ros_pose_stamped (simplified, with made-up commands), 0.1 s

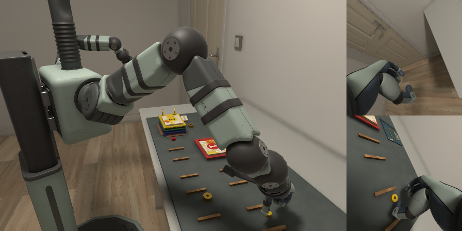R 320 -602 38, 1 0 -100, 100 8 1, 17, tips 14 18 91, 14 60 91, 5 36 62, -8 34 56. L 502 370 136, 0 0 -100, -99 -17 0, 17, tips 14 -19 90, 14 -60 91, 6 -36 63, -8 -34 56. Base. Camera -121 -791 469, 55 74 -39, 80 -60 -2
right_pose: {position: {x: 0.3205, y: -0.6020, z: 0.0380}, orientation: {x: 0.680, y: 0.734, z: 0.004, w: 0.003}}
right_gripper: {position: 0.0172}
right_thumb: {thumb_x: 0.0138, thumb_y: 0.0184, thumb_z: 0.0909}
right_index: {index_x: 0.0141, index_y: 0.0599, index_z: 0.0914}
right_middle: {middle_x: 0.0055, middle_y: 0.0364, middle_z: 0.0623}
right_ring: {ring_x: -0.0082, ring_y: 0.0337, ring_z: 0.0555}
left_pose: {position: {x: 0.5016, y: 0.3704, z: 0.1358}, orientation: {x: -0.765, y: 0.644, z: 0.001, w: 0.001}}
left_gripper: {position: 0.0173}
left_thumb: {thumb_x: 0.0139, thumb_y: -0.0185, thumb_z: 0.0901}
left_index: {index_x: 0.0138, index_y: -0.0605, index_z: 0.0914}
left_middle: {middle_x: 0.0057, middle_y: -0.0365, middle_z: 0.0628}
left_ring: {ring_x: -0.0082, ring_y: -0.0338, ring_z: 0.0556}
base: {forward: 0.0000, left: 0.0000, turn_left: 0.000}

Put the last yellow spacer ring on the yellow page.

right_pose: {position: {x: 0.3196, y: -0.6012, z: 0.0343}, orientation: {x: 0.753, y: 0.658, z: 0.003, w: 0.003}}
right_gripper: {position: 0.0169}
right_thumb: {thumb_x: 0.0136, thumb_y: 0.0184, thumb_z: 0.0913}
right_index: {index_x: 0.0141, index_y: 0.0598, index_z: 0.0915}
right_middle: {middle_x: 0.0047, middle_y: 0.0364, middle_z: 0.0625}
right_ring: {ring_x: -0.0082, ring_y: 0.0334, ring_z: 0.0553}
left_gripper: {position: 0.0177}
left_thumb: {thumb_x: 0.0139, thumb_y: -0.0183, thumb_z: 0.0901}
left_index: {index_x: 0.0136, index_y: -0.0605, index_z: 0.0913}
left_ring: {ring_x: -0.0083, ring_y: -0.0338, ring_z: 0.0560}
base: {forward: -0.0001, left: 0.0001, turn_left: 0.000}
